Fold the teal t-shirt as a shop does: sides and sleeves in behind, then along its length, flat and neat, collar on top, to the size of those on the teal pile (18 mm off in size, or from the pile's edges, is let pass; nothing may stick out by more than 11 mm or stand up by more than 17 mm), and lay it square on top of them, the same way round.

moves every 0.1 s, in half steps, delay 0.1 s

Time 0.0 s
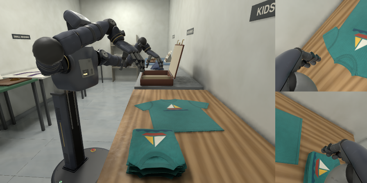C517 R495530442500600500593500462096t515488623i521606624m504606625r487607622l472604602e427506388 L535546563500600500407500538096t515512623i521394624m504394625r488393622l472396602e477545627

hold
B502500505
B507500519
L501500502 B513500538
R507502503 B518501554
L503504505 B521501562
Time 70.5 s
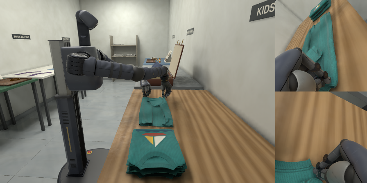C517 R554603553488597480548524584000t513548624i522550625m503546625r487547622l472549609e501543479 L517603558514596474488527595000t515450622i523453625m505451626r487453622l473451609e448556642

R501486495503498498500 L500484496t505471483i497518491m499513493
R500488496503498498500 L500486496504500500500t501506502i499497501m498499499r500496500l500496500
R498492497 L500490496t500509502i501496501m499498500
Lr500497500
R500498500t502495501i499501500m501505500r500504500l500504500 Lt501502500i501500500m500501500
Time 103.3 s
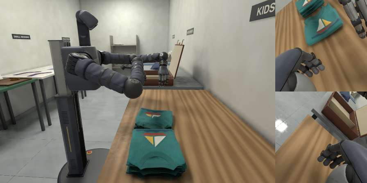C517 R505576536509599510509489599050t515515624i521579625m504579625r487580622l472582610e498552433 L546576546494600506507495600050t515486624i521421625m504421625r487420622l472418609e492536613

R507500566 L504500514
R507498561500500500500 L505500511503500501500
R505498555 L503500510503500501500
R506500548 L501498506503500501500
R505500527 L500500504
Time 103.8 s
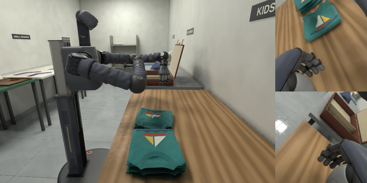C517 R507576552509599510508490599050t515515624i521579625m504579625r487580622l472582610e502551446 L547576549494599508508492599050t515486624i521421625m504421625r487420622l472418609e492536613

hold
hold
hold
hold
hold
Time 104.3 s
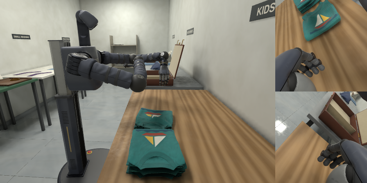C517 R507576555509599510508489599050t515515624i521579625m504579625r487580622l472582610e502551449 L547576550494599509508492599050t515486624i521421625m504421625r487420622l472418609e492536613

B500500497
B500500491
B500500484
B500500477
L501498497 B500500471
B500500465
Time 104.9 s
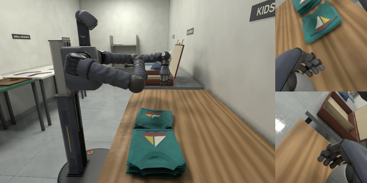C517 R509576550510599509514489598050t515515624i521579625m504579625r487580622l472582610e498551443 L549576542494599509513492599050t515486624i521421625m504421625r487420622l472418609e498536608

B500500459
L499500498500502500500 B500500453
B500500448
R501500497 L498500497 B500500443
B500500438
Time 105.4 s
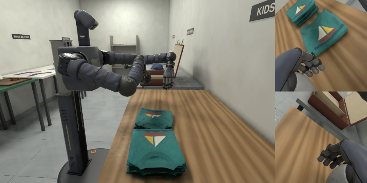C517 R514576532511599508530489595050t515515624i521579625m504579625r487580622l472582610e484551428 L552576517496599510530492595050t515486624i521421625m504421625r487420622l472418609e514536589

L499500498 B500500434
B500500430
B500500426
L499500498 B500500422
B500500420
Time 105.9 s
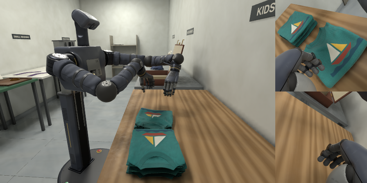C517 R516576506513599505551489585050t515515624i521579625m504579625r487580622l472582610e465551413 L549576484498599511551492586050t515486624i521421625m504421625r487420622l472418609e527536565

B500500418
B500500416
B500500414
R497498499 B500500414
B500500413
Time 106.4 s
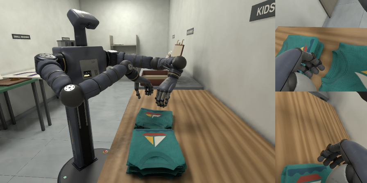C517 R507576470514599500577489563050t515515624i521579625m504579625r487580622l472582610e424551399 L531576437502599511577492564050t515486624i521421625m504421625r487420622l472418609e538536517

B500500413
R500500500 B500500414
B500500416
B500500417
B500500419
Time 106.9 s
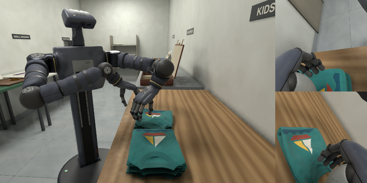C517 R491576442513599497591489539050t515515624i521579625m504579625r487580622l472582610e395551398 L504576404505599510592492539050t515486624i521421625m504421625r487420622l472418609e535536483

B500500422
B500500425
B500500429
B500500433
R501500502 B500500437
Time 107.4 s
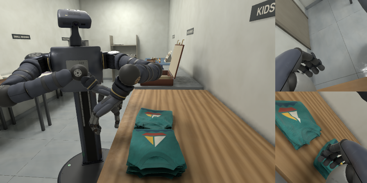C517 R465576420512599493599489509050t515515624i521579625m504579625r487580622l472582610e357551408 L466576379508599508599492509050t515486624i521421625m504421625r487420622l472418609e518536442

B500500441
B500500447
B500500453
L503498501 B500500458
B500500464
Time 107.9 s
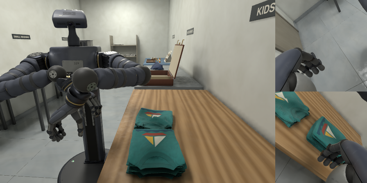C517 R447576410510599491599489490050t515515624i521579625m504579625r487580622l472582610e341551417 L440576371509599506599492490050t515486624i521421625m504421625r487420622l472418609e505536425

R501498502 B500500470
L501500502 B500500477
R503500501 B500500483
R503500501 L503500501 B500500489
hold
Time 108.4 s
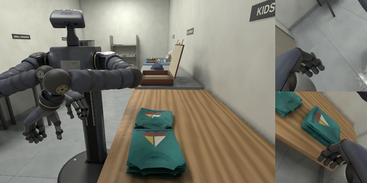C517 R436576407509599490597489480050t515515624i521579625m504579625r487580622l472582610e331551425 L425576368510599505598492480050t515486624i521421625m504421625r487420622l472418609e495536415

B506500499
B516500501
B527500501
B537500501
B547500500
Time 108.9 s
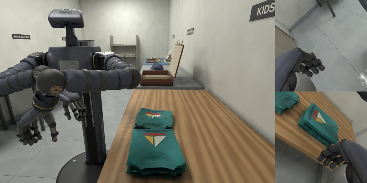C517 R435575401509599489597489479050t515515624i521579625m504579625r487580622l472582610e330551419 L424575362509599505597492479050t515486624i521421625m504421625r487420622l472418609e494536409

L501502497 B555500500
B561500500
B565500500
B567500500
B567500500
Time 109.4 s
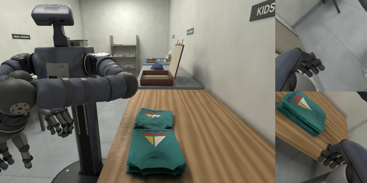C517 R431575368509599489597489479050t515515624i521579625m504579625r487580622l472582610e326551382 L420576328509599505597492479050t515486624i521421625m504421625r487420622l472418609e490536372

B565500500
B562500500
B556500500
B549500500
B540500500
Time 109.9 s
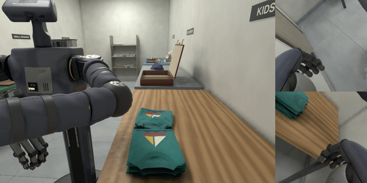C517 R427576337509599490597489479050t515515624i521579625m504579625r487580622l472582610e323551356 L417576298509599505597492479050t515486624i521421625m504421625r487420622l472418609e487536346

B530500500
B518500499
B507500499
hold
hold
